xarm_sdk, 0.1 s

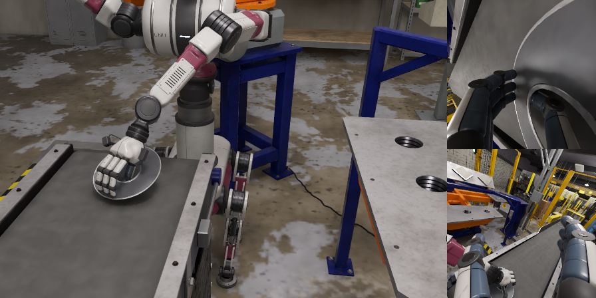R 574 -114 1358, 77 64 -8, 60 -67 43, 126, tips 0 -75 145, 23 74 147, 0 74 147, -23 74 147. L 760 -93 864, 59 -30 -75, -67 33 -66, 1, tips 0 2 142, 23 -17 146, 0 -16 145, -23 -16 145. Camera 1733 301 1518, -88 -9 -46, -11 99 2
right.set_servo_cartesian([574.2, -114.2, 1357.7, 100.1, -64.0, 120.7])
right.set_gripper_position(850)
right.move_thumb(0.0, -75.3, 145.1)
right.move_index(23.0, 73.6, 146.7)
right.move_middle(0.0, 73.6, 146.7)
right.move_ring(-23.0, 73.6, 146.7)
left.set_servo_cartesian([759.6, -93.1, 863.8, -138.6, -0.3, -116.3])
left.set_gripper_position(4)
left.move_thumb(0.0, 1.9, 141.5)
left.move_index(23.0, -16.8, 145.7)
left.move_middle(0.0, -16.4, 145.5)
left.move_ring(-23.0, -15.6, 145.4)

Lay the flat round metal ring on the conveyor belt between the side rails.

right.set_servo_cartesian([574.1, -114.2, 1357.7, 100.1, -64.0, 120.7])
left.set_servo_cartesian([759.6, -93.1, 868.8, -138.7, -0.4, -116.3])
left.set_gripper_position(0)
left.move_thumb(0.0, 2.9, 141.5)
left.move_index(23.0, -17.8, 145.7)
left.move_middle(0.0, -17.4, 145.4)
left.move_ring(-23.0, -16.7, 145.4)
